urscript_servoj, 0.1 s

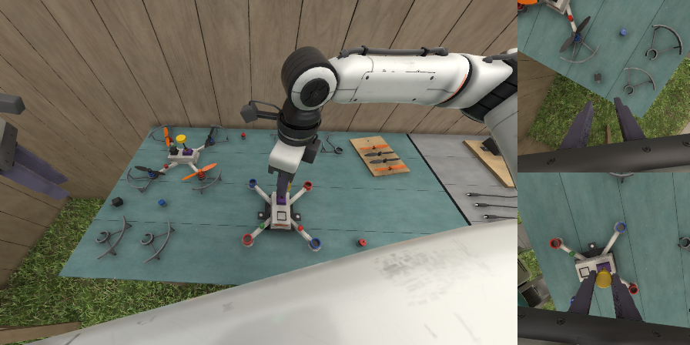R joints 91 41 -86 123 94 -93 31, 354 -133 147, 0 0 -100, 79 -62 0, 31. L joints 93 67 -87 93 92 -96 -41, 467 403 162, 0 0 -100, -92 -39 0, 42. Torso joints 356. Base. Camera 141 -17 516, 58 -14 -80, -23 -97 0
servoj([1.5966, 0.7071, -1.5087, 2.1544, 1.6327, -1.6285, 0.5458]) # right
rq_move(194) # right
servoj([1.6275, 1.1631, -1.5207, 1.6211, 1.6009, -1.6699, -0.7139]) # left
rq_move(172) # left
set_torso([0.356])
set_base([0.000, 0.000, 0.0000])

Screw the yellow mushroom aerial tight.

servoj([1.5983, 0.7084, -1.5139, 2.1509, 1.6325, -1.6235, 1.0206]) # right
rq_move(204) # right
servoj([1.6278, 1.1619, -1.5205, 1.6197, 1.6011, -1.6704, -0.7143]) # left
set_base([0.000, 0.000, -0.0004])
